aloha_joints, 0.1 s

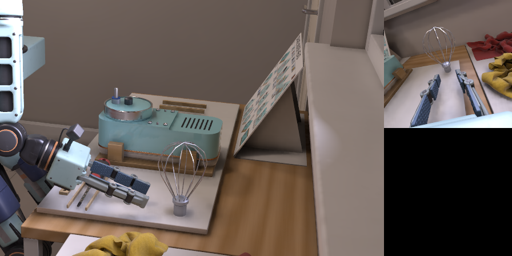R joints 64 66 -2 100 102 66 15, 481 -383 784, 92 12 -38, 13 -99 0, 48. Torso joints 328. Base. Camera 685 -1514 1366, -8 93 -35, 99 11 6
[1.110, 1.146, -0.031, 1.753, 1.785, 1.150, 0.267, 0.35, 0.328, 0.000, 0.000, 0.000]

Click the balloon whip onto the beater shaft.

[1.090, 1.158, -0.017, 1.740, 1.813, 1.125, 0.262, 0.35, 0.328, 0.000, 0.000, 0.000]
